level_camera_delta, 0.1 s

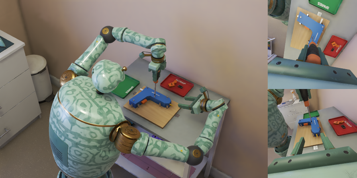R 261 1391 1312, -73 41 55, 60 1 80, 56. L 117 1309 1420, 0 100 -1, 49 1 87, 31. Base. Camera 1514, 0 70 71, 100 0 0

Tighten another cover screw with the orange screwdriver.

R500500500 L501501502501441500469 B500500500
